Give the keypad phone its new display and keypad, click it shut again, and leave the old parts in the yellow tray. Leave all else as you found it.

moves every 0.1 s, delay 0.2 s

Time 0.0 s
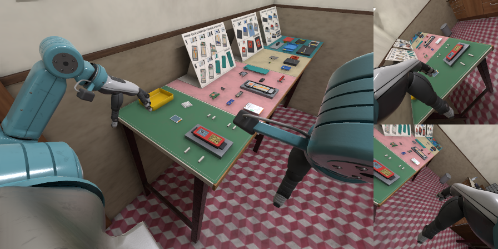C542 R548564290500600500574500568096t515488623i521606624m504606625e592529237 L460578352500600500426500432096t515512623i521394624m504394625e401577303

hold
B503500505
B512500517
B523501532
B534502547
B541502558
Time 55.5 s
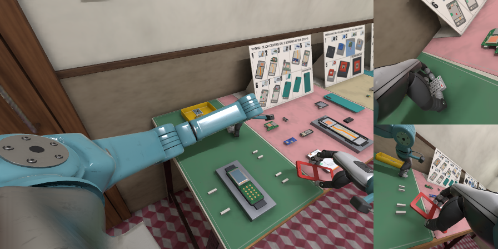C542 R597607320482591537518466592045t515516624i521576626m504577625e609543214 L550622382503600501514500401021t516479607i517429608m506457566e485583327

L499486490500518500500
L499484484500529499500m500499499e469502510
L499484480499536499500e464500511
L499484478499539500500e465498511
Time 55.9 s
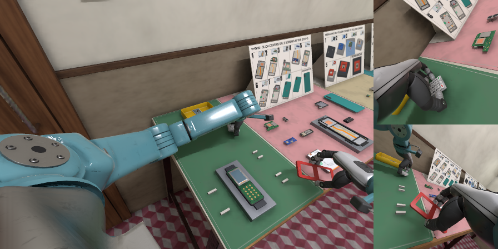C542 R597607320482591537518466592045t515516624i521576626m504577625e609543214 L550617378504600500488501401021t516479607i517429608m506456563e477584329

L499484477500540500500e469495510
L499484477499541499500
L499486477499541499500
L499490477499540499500
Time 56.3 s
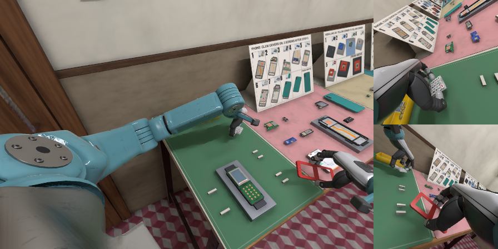C542 R597606320482591537518466592045t515516624i521576626m504577625e609543214 L550610368503600498435501424021t516479607i517429608m506456563e464582334

L499495477499540500500
L499498478498541500500
L500499478498541500500
L500499478499540499500
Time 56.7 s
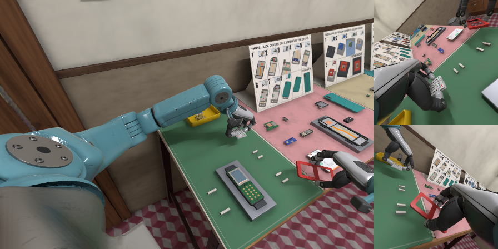C542 R597606320482591537518466592045t515516624i521576626m504577625e609543214 L549607359501600496406500466021t516479607i517429608m506456563e459580336

L500500477499540499500
L500500477499540500500
L500500477499541500500
L500499477499541500500
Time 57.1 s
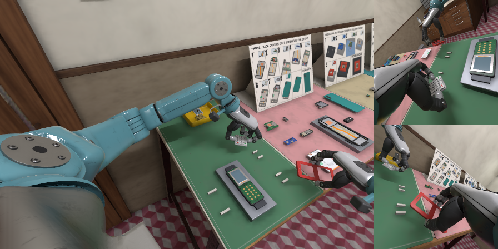C542 R597606320482591537518466592045t515516624i521576626m504577625e609543214 L549607348499600495405500531021t516479607i517429608m506456563e463577337

L500500477499540501500
L499500477500540501500
L499500477500540501500
L500500477500540501500
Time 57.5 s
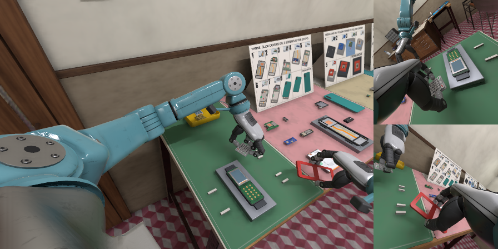C542 R597606320482591537518467592045t515516624i521576626m504577625e609543214 L548607338495600496439501579021t516479607i517429608m506456563e475574337

L500500476500540501500e529484497
Rt502518497m500495500 L500500476500540501500e525476501
L499501477500540500500e524473501
L499503477499540501500e525474497
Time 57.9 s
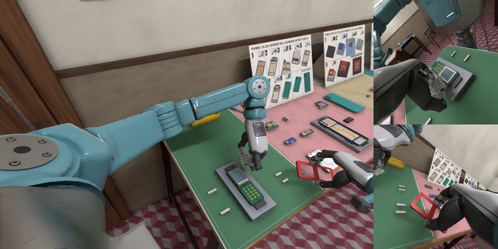C542 R597606320482591537518466592045t515517624i521576626m504577625e609543214 L548607328493600499494500600021t516479607i517429608m506456563e487568336

L499504476500540501500e526475494
L499504477500539501500e525475493
L499505477500539500500e525474491
L499505477500539500500e524474489
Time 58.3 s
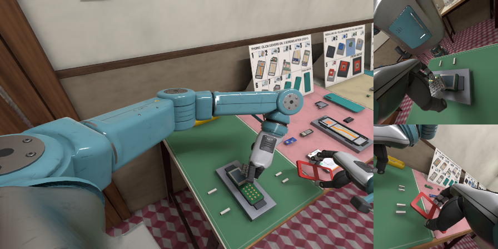C542 R597606320482591537518467592045t515517624i521576626m504577626e609543214 L547608320493600503545500589021t516479607i517429608m506456563e495560335

L498506480500534501500e522477488
L498508485500525501500e516487490
R500500500 L499508491500516500500
L500506496
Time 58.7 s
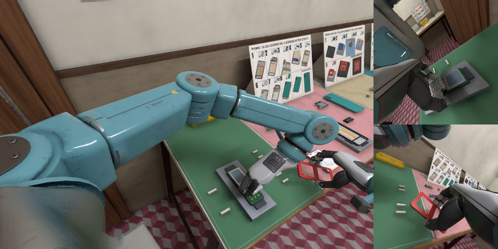C542 R597606320482591537518466592045t515517624i521576626m504577626e609543214 L547611311494600507584501555021t516479607i517429608m506456563e505549330

hold
L500501500
L500501500
hold
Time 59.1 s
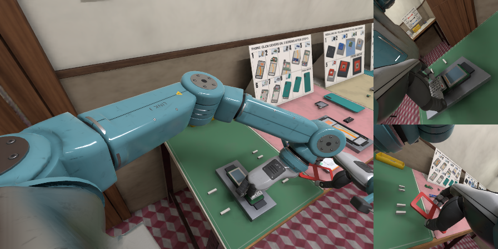C542 R597606320482591537518466592045t515517624i521576626m504577626e609543214 L547613309495600507589501546021t516479607i517429608m506456563e507548328

hold
Rm500494498
hold
hold
L500501499
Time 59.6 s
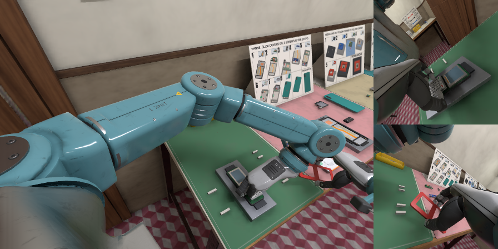C542 R597606320482591537518466592045t515516624i521576626m504577626e609543214 L547613310495600507588501547021t516479607i517429608m506456563e507549328

L500503499500499500500
L500504499
L500504500
L500503499
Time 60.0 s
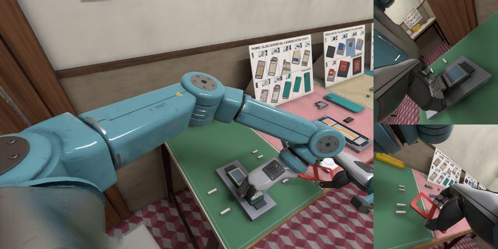C542 R597606320482591537518466592045t515516624i521576626m504576626e609543214 L547614309495600507588501547021t516479607i517429608m506456563e507549328

hold
hold
L500500499
hold
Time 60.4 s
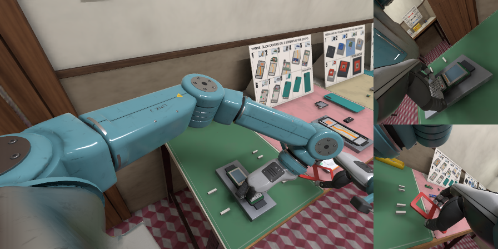C542 R597606320482591537518466592045t515516624i521576626m504576626e609543214 L547615309495600507588501547021t517479607i517429608m506456563e507550328

hold
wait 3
Lt500497499i500503499
L500499500t499500500i500501500
L500498500t500501500i500499500
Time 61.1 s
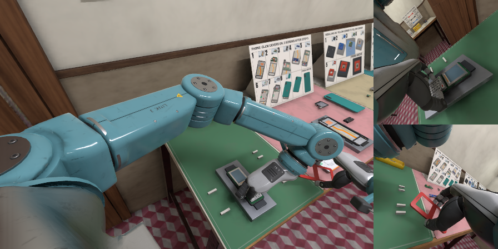C542 R597606320482591537518466592045t515516624i521576626m504576626e609543214 L547615309495600507588501547021t517479607i517429608m506456563e507550328

L500497500t500502500i500498500
L500496500t500503500i500497500
R498500500 L500495501500499500500i499496500m500501505
R491500499498504500500 L498491504500498500500m500500506
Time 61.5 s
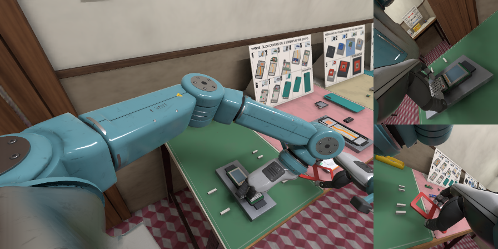C542 R597606320482591537518466592045t515516624i521576626m504576626e609543214 L547614309495600507588501547024t517480607i517427608m506456563e507549328

R482500498496509499500 L496487509500495500500m500500506e494486507
R468498498493516498500 L490486519500489500500m500500506e486481513
R456496498491523497500 L485486530499484500500t499500500m500500505e477485518
R447495498489527497500 L480486539499480499500
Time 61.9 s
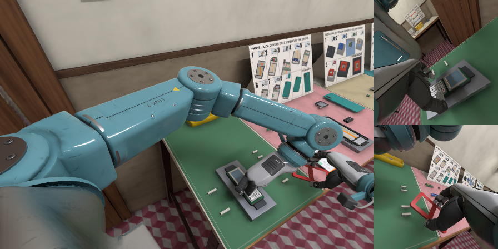C542 R592607319486593534526470592045t515516624i521576626m504576626e609548213 L546610312495600507585501552027t517482607i516424608m506456569e506546330

R444496497488528498500 L478487543499477499500m500500502
R443496496488528500500 L478487544500476499500
R444497496488528501500 L478487543500476499500
R446498496488527502500 L479487542500477499500e471493512
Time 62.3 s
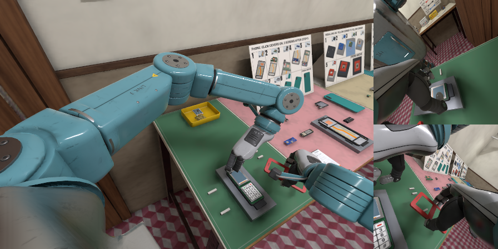C542 R568605317500598519563485576045t515516624i521576626m504576626e597554231 L536603330495600504562500579027t516482607i516424608m506456574e490542340

R449499497488524502500 L481489539500479500500e476493508
R460503497490519502500 L485491529500484500500e482494505
R473508498494513502500 L490494519500490500500e489498503
R487511498497506501500 L496497509500495500500
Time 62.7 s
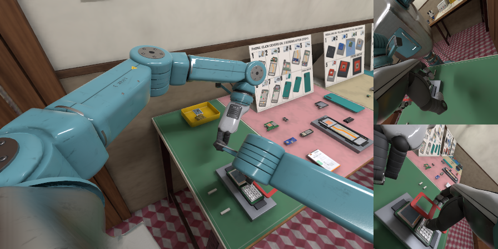C542 R549604316501600505584497553045t515516624i521576626m504576626e581554245 L529599345495600502538500593027t516482607i516424608m506456574e481540344

R496512499
R500509500
R500504501 L500500500
hold
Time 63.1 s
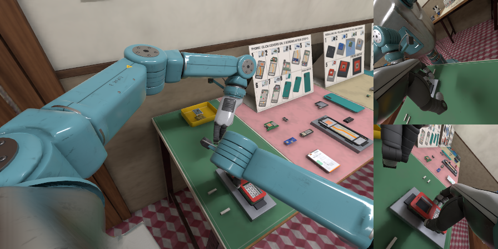C542 R544609315500600501589500546045t515516624i521576626m504576626e572557249 L527598348495600501531501595027t516482607i516424608m506456574e477539345

R500501500
hold
hold
hold
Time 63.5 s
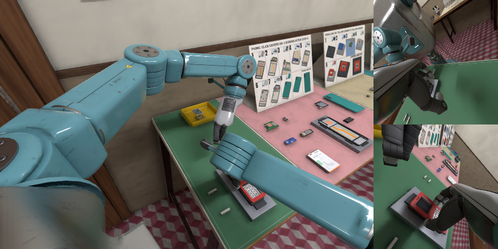C542 R544610315500600501589500546045t515516624i521576626m504576626e572557249 L527598348495600501532500595027t516482607i516424608m506456574e477539345

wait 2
R500501500
R500502501500500499500
R500503501t500518497
R500504500
R500504500
R500503500
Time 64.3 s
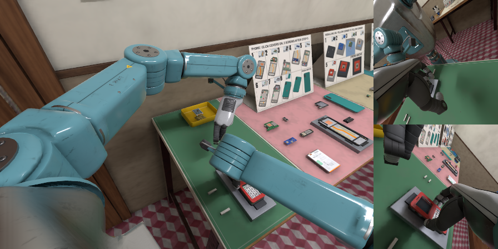C542 R544610315501600501589499546045t515516624i521576626m504576626e571557250 L527598348495600501532500595027t516482607i516424608m506456574e478539345

R500502499
hold
R500502500
R500503501
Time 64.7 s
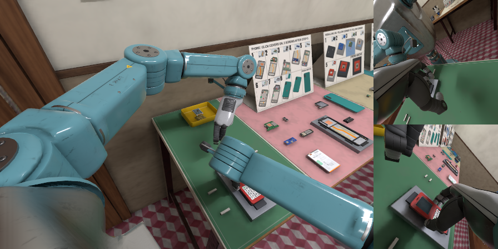C542 R544612315501600501589499546045t514517624i521576626m504577626e571558249 L527598348495600501532500595027t516482607i516424608m506456574e478539345

hold
hold
R500502500
hold
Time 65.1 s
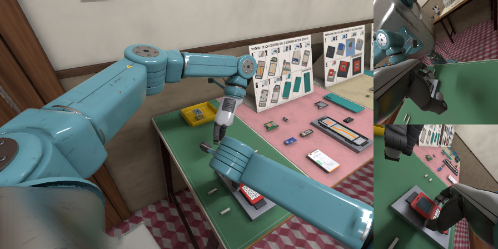C542 R544612315501600501589499546046t514516624i521577625m504577625e571558250 L527598348495600501532500595027t516482607i516424608m506456574e478539345

Rt503518497
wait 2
Rt501509499i500495499m500497499
R500501500t499500500i500499500m500499500
R500500500t500499500i500501500m500501500
R500499500t500499500i500501500m500502500
Rt500498500i500502500m500502500
R500498500t500498500i500503500m500503500
R500493500t500492500i500508500m500508500
R501487500t501492500i500509500m500509500
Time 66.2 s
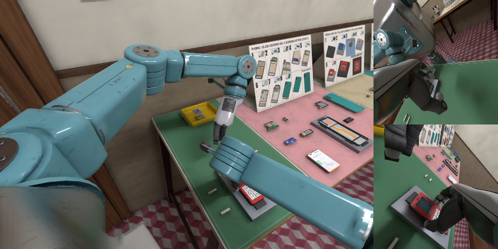C542 R544611315501600501589499546051t514513624i521579625m504580625e571558249 L527598348495600501532500595027t516482607i516424608m506456574e478539345

R504481501
R511476502
R525475503e516477496
R538475503e523475492
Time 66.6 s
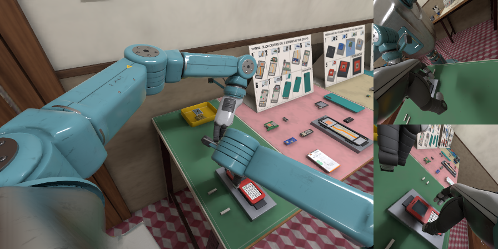C542 R545605315501600501589499546067t515506624i521588625m504588626e572555250 L527598348495600501532500595027t516482607i516424608m506456574e478539345

R545476504
R546478504
R537482504
R525488503
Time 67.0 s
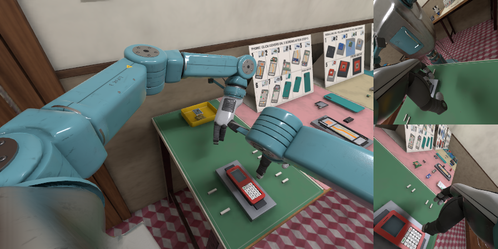C542 R561595317501600501589499546068t515506624i521588625m504588625e581546246 L527598348495600501532500595027t516482607i516424608m506456574e477539345

R513494502
R505498500
hold
hold
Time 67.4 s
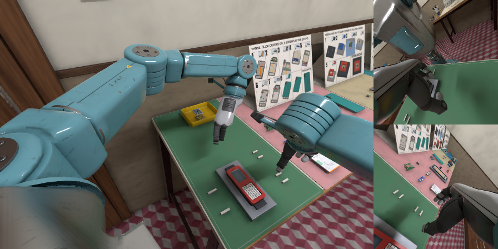C542 R571590318500600501589499546068t515506624i521588625m504588625e586542243 L527598348495600501532500595027t516482607i516424608m506456574e477539345

hold
R493503499t500503500i500499500m500499500
R484507499499500500500t501507500i500496500m500498500
R472512498t500503500i500499500m500499500
R462515496t500499500m500499500
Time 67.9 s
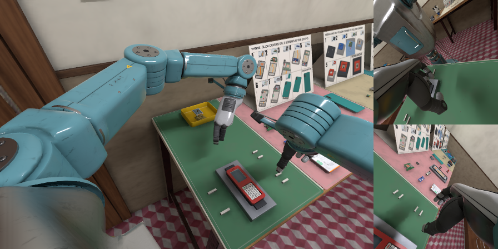C542 R569591318501600501589499546066t515507624i521587625m504588625e585543244 L527598348495600501532500595027t516482607i516424608m506456574e477539345

R457518495i500501500
R457520496500499500500
R465519497e480515509
R476518497
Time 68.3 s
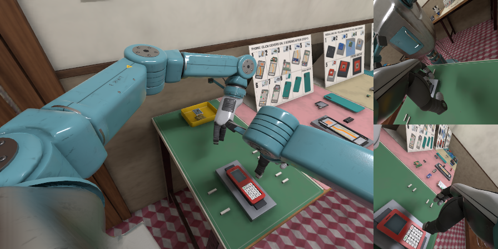C542 R553598316501600500589499546064t515508624i521586625m504587626e576547249 L527598348495600501532500595027t516482607i516424608m506456574e478539345

R488514498500500501500
R496509500
R500505500
R500502500
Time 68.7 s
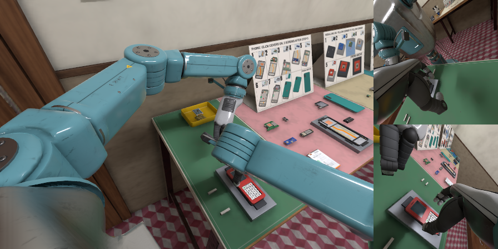C542 R544605315500600500588500547064t515508624i521586625m504587626e572552250 L527598348495600501532500595027t516482607i516424608m506456574e478539345

hold
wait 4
R500504500
R500509500
R500512500
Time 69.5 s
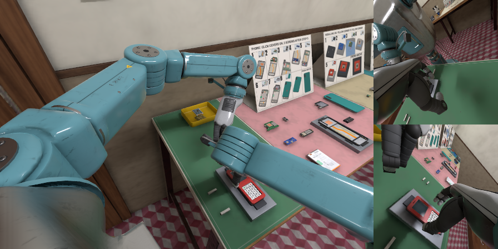C542 R544606315500600500588500547064t515508624i521586625m504587626e572552250 L527598348495600501532500595027t516482607i516424608m506456574e477539345

R500512500t500503500i500497500m500497500
R500509500t500505500i500495500m500495500
R500506500t500505500m500495500
Rt500505500i500495500m500495500
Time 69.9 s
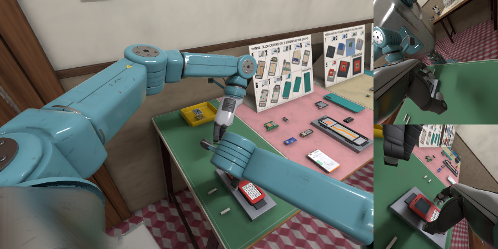C542 R544610315500600500588500547063t515508624i521586625m504586626e572554250 L527598348495600501532500595027t516482607i516424608m506456574e477539345

Rt500504500i500495500m500495500
Rt500504500i500495500m500495500
Rt500504500i500495500m500495500
Rt500499500i500499500m500499500
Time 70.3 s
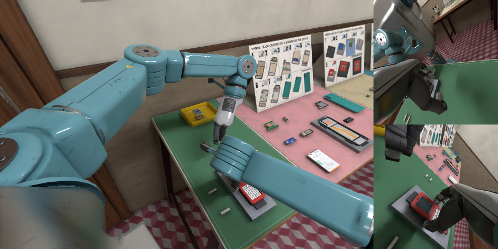C542 R544611315500600500588500547050t515514624i521579625m504580626e572555250 L527598348495600501532500595027t516482607i516424608m506456574e477539345

Rt500506499i500496499m500498499
Rt501513498i499492499m500496499
Rt501518497i499489498m500494498
hold
Rt501517497i500488498m500493498
Rm500493499
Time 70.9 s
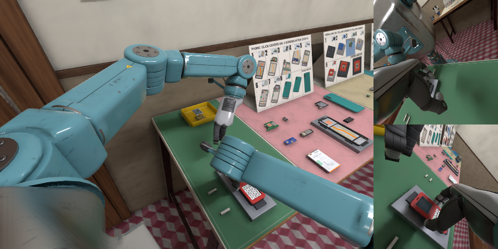C542 R544611315500600500588500547045t515517624i521576625m504577625e572555250 L527598348495600501532500595027t516482607i516424608m506456574e477539345

hold
hold
R500499500
hold
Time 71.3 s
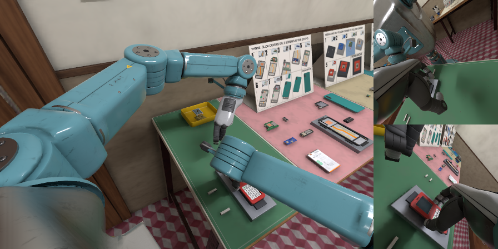C542 R544611315500600500588500547045t515516624i521576625m504576625e572555250 L527598348495600501532500595027t516482607i516424608m506456574e477539345

R500497500500501500500
R500496500
R500497500500502500500
R500498500
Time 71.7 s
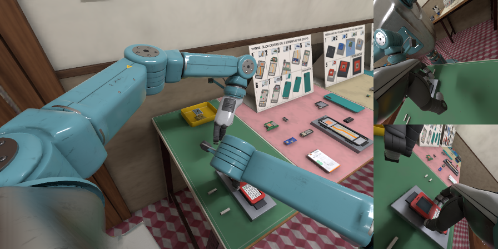C542 R544611315500600500588500547045t515516624i521576625m504576625e572554250 L527598348495600501532500595027t516482607i516424608m506456574e477539345

hold
hold
hold
hold
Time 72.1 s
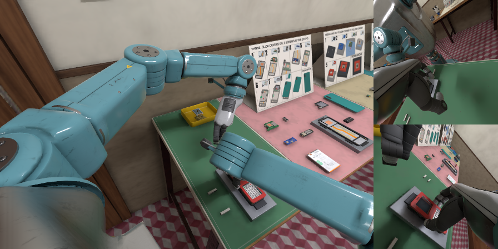C542 R544610315500600500589500545045t515516624i521576625m504576625e571554250 L527598348495600501532500595027t516482607i516424608m506456574e477539345

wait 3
R501502501
R501504501500499499500t500518497
R500505500
R500505500
R499503500
hold
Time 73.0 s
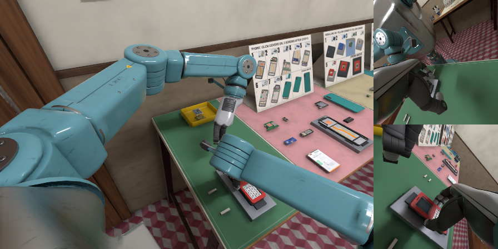C542 R544611315501600500589499546045t515516624i521576625m504576625e571554250 L527598348495600501532500595027t516482607i516424608m506456574e477539345

R500503500
R501503500
R501503500
hold
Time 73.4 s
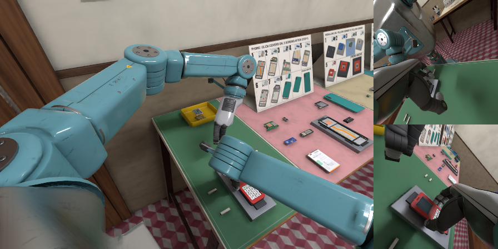C542 R544612315501600500589499546045t514516624i521576625m504576625e571555251 L527598348495600501532500595027t516482607i516424608m506456574e478539345

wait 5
R501502500500501500500
R501501500
R501501500500502500500
hold
R501502500
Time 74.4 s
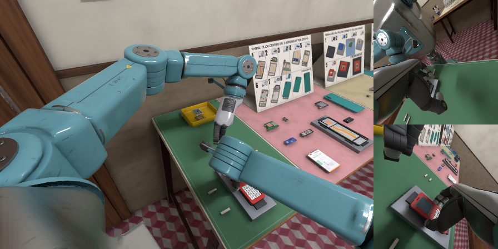C542 R544612315501600500589499545045t514516624i521576625m504576625e571555251 L527598348495600501532500595027t516482607i516424608m506456574e478539345

hold
Rt503518497
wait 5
R501501500500500500500
R501501500500499500500
R501500500
hold
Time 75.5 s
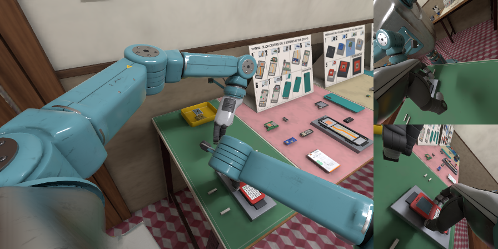C542 R544612315501600500589499545045t514516624i521576625m504576625e571555251 L527598348495600501532500595027t516482607i516424608m506456574e478539345

R501500500500500500500
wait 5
Rt501509499i500495499m500497499
Rt500501500i500501500m500500501
Rt500499500m500501500
R500500500t500499500i500502500m500502500
Rt500499500i500502500m500502500
Rt500498500i500503500m500503500
Rt500492500i500508500m500508500
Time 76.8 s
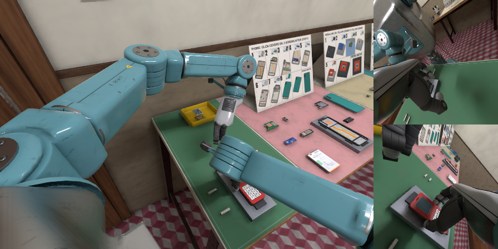C542 R544612315501600500589499545050t515513624i521578625m504578626e571555250 L527598348495600501532500595027t516482607i516424608m506456574e478539345

Rt500492500i500508500m500508499
Rt500495500i500506500
hold
Rm500501500
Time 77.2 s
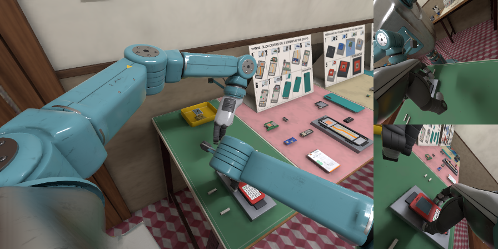C542 R544612315501600500589499545064t515506624i522585625m504586625e571555250 L527598348495600501532500595027t516482607i516424608m506456574e477539345

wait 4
R500499500
R500497500
R500495500
R501490500
R501485500
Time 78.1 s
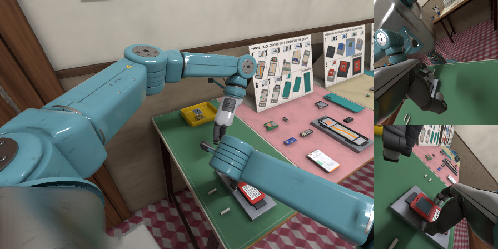C542 R544611315501600500589499545066t515506624i522587625m504587625e571554250 L527598348495600501532500595027t516482607i516424608m506456574e477539345

R506480501
R514478502e510491497
R526478502
R537478503
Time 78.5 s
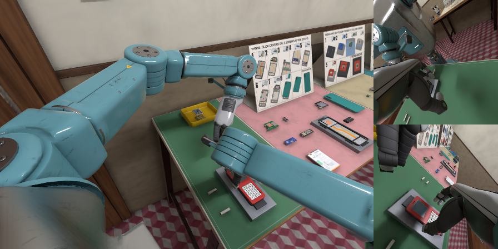C542 R546604315501600500589499545066t515506624i522587625m504587625e574550250 L527598348495600501532500595027t516482607i516424608m506456574e478539345

R541479504
R541480504
R535483504
R526488503
